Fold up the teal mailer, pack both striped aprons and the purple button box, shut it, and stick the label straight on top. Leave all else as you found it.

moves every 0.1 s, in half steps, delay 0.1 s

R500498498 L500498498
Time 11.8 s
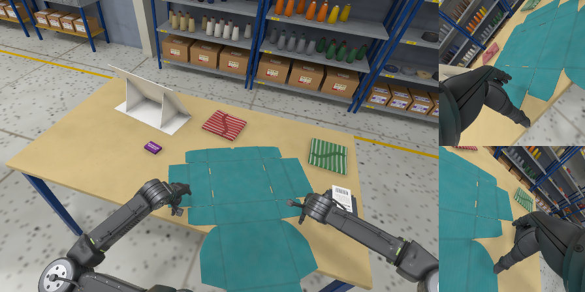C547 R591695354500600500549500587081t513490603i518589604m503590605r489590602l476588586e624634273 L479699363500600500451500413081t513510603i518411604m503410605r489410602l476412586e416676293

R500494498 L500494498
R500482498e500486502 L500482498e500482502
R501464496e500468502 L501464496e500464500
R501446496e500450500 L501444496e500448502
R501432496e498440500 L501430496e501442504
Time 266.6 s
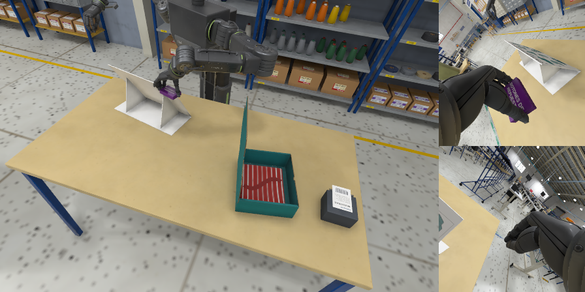C547 R349634577488595471463469413000t509535604i518540605m503543606r489542602l477544592e409591667 L462643460498600502581503441071t512504605i517420607m504421605r490421602l477410584e552607460

B498501500
B492505500
B483510499
B474515499
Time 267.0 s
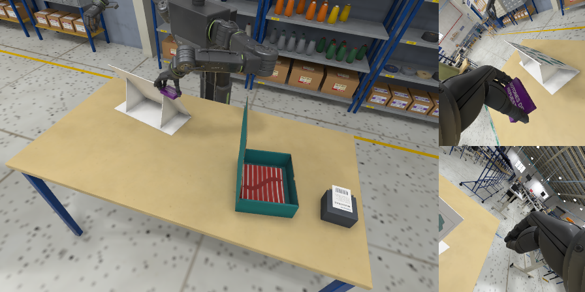C547 R350635578488595471463469413000t509535604i518540605m503543606r489542602l477544592e412591669 L463644460499600502581502441071t512504605i517420607m504421605r490421602l477410584e555607461

B465520499
Lt498483502 B458525499
B451528498
B446531498
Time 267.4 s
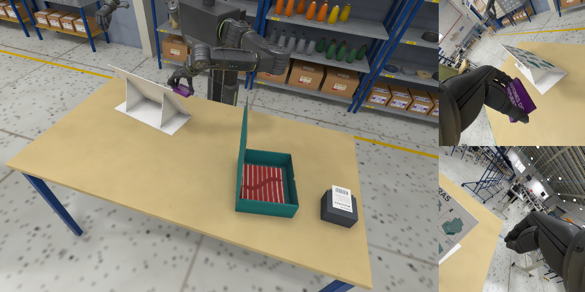C547 R371634585488595471462469413000t509535604i518540605m503543606r489542602l477544592e431591675 L483643467498600501581503441071t512505605i517421607m504422605r490421602l477410584e573607467

B442534498
B439536498
B437536498
B438536498
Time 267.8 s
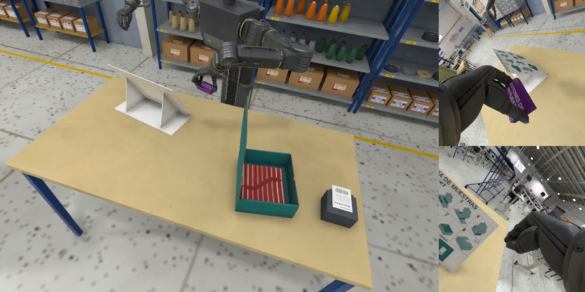C547 R395634592488595471462469413000t509535604i518540605m503543606r489542602l477544592e459591683 L506643474498600502580502440071t512505605i517421607m504422605r490421602l477410584e600607474

B440535498
B443533499
B447530499
B453527499
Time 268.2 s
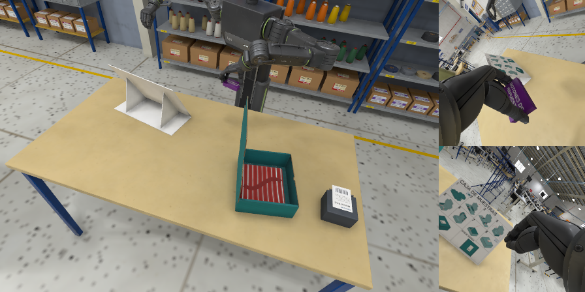C547 R423634601487595471462469413000t509535604i518540605m503543606r489542602l477544592e485591691 L533643482498600502580503440071t512505605i517421607m504422605r490422602l477410584e625607482

B459524498
B467519499
B476514499
B485508500
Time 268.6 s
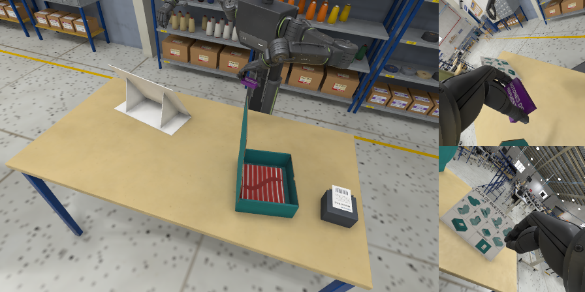C547 R442633607487595471461469413000t509535604i518540605m503543606r489542602l477544592e502591696 L552643488498600502580503440071t512505605i517421607m504422605r490422602l477410584e641607486

B494504500
B497503499
B495506498
B491511496
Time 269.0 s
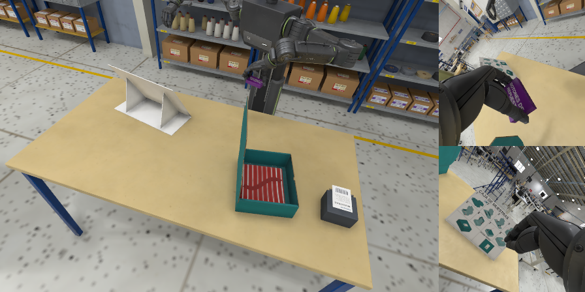C547 R443634607487595472461469413000t509535604i518540605m503543606r489542602l477544592e505591696 L553643488498600502580502440071t512505605i517421607m504422605r490422602l477410584e644607486

B487516495
Lt499483502i500506501r500506501 B483521493
B479525492
B476529491
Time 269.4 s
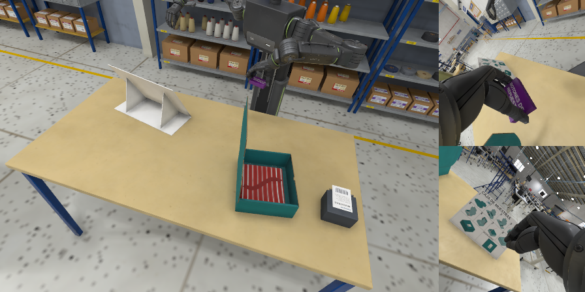C547 R455634609487595472459469414000t509535604i518540605m503543606r489542602l477544592e518591697 L563643488498600502578503438071t512505605i517421607m504422605r489422602l477410584e652607485

B473533490
Lr500504500 B470537488
B467540487
B464543486
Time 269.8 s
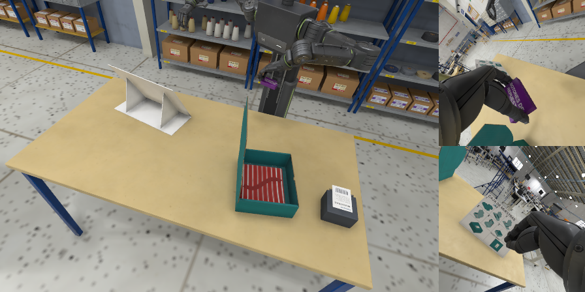C547 R470634612486595472457469415000t509535604i518540605m503543606r489542602l477544592e539591698 L575643487498600502577502436071t512505605i517421607m504422606r489422603l477410584e667607481

B461547486
B459550485
B457553484
B456555482
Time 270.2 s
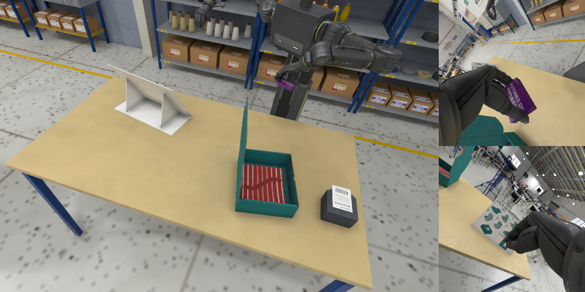C547 R496634614485595473454469417000t509535604i518540605m503543606r489542602l477544592e569591697 L595643486498600502574502433071t512505605i517421607m504422606r489422602l477410584e688607475

B454556482
B453558482
B452559482
B451560481
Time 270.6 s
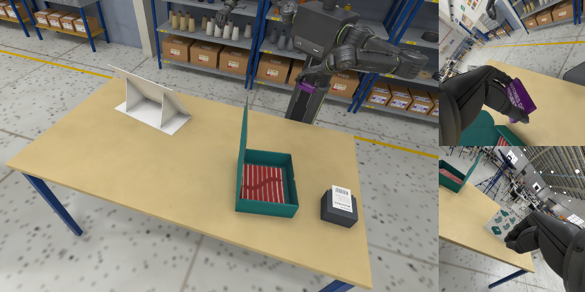C547 R527634616483595474449469420000t509535604i518540605m503543606r489542602l477544592e605591695 L619643482498600502570502429071t512505605i517421607m504422606r489422602l477410584e711607467

B451560481
B451561481
B451561481
B451560481
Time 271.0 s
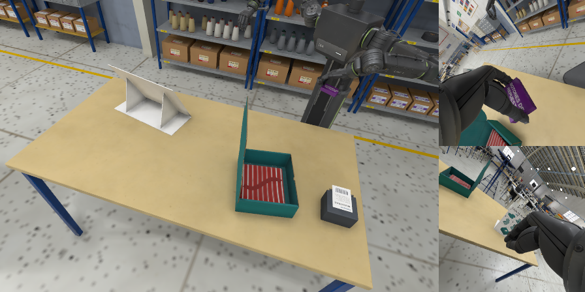C547 R560634616482595475445469423000t509535604i518540605m503543606r489542602l477544592e642591691 L645643477498600502566502425071t512505605i517421607m504422606r489422602l477410584e735607457

B453558481
L502498500 B454557482
B455556483
B456554483
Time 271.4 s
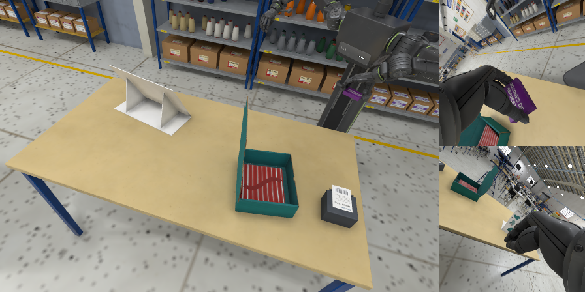C547 R591634614481595476441469426000t509535604i518540605m503543606r489542602l477544592e676591685 L669643471498600502562503422071t512505605i517421607m504422606r489422602l477410584e758607446

B458551484
B461548485
B463545486
B466542486
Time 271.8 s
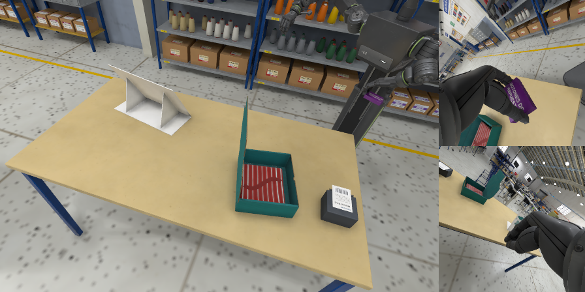C547 R619634611479595477438469428000t509535604i518540605m503543606r489542602l477544592e706591678 L689643465498600502559503419071t512505605i517421607m504422606r489422602l477410584e776607437

B468538488
B471535489
B474531490
B478527491
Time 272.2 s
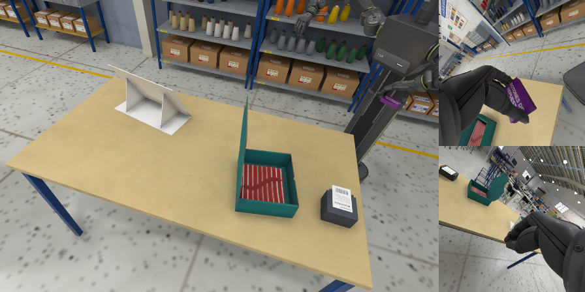C547 R639634609479595477435469431000t509535604i518540605m503543606r489542602l477544592e727591673 L704643460499600502556503417071t512505605i517421607m504422606r489422602l477410584e790607429

B482522493
B486518495
B489513496
Lm500508500r501505501 B493508497
